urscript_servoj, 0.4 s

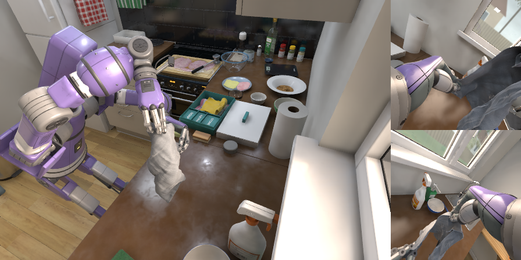R joints 168 7 -109 63 83 -115 94, 570 -120 353, 13 -22 -97, 48 -84 26, 0, tips 16 38 125, 22 52 126, 7 52 127, -13 47 122. L joints 98 28 -52 117 33 -70 118, 581 -54 203, 31 -86 -41, -94 -34 0, 0, tips 14 -42 125, 21 -50 125, 5 -49 125, -12 -47 121. Torso joints 370. Base. Camera 815 -534 754, -25 71 -66, 96 29 -5
servoj([2.9255, 0.1286, -1.8999, 1.1006, 1.4451, -2.0114, 1.6492]) # right
rq_move(255) # right
set_thumb([0.016, 0.038, 0.125]) # right
set_index([0.022, 0.052, 0.126]) # right
set_middle([0.007, 0.052, 0.127]) # right
set_ring([-0.013, 0.047, 0.122]) # right
servoj([1.7147, 0.4907, -0.9054, 2.0343, 0.5770, -1.2157, 2.0554]) # left
rq_move(255) # left
set_thumb([0.014, -0.042, 0.125]) # left
set_index([0.021, -0.050, 0.125]) # left
set_middle([0.005, -0.049, 0.125]) # left
set_ring([-0.012, -0.047, 0.121]) # left
set_torso([0.370])
set_base([0.000, 0.000, 0.0000])

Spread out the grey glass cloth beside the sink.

set_thumb([0.021, 0.080, 0.102]) # right
set_index([0.018, 0.026, 0.113]) # right
set_middle([0.005, 0.038, 0.119]) # right
set_ring([-0.013, 0.048, 0.122]) # right
set_thumb([0.020, -0.082, 0.102]) # left
set_index([0.018, -0.025, 0.113]) # left
set_middle([0.005, -0.038, 0.119]) # left
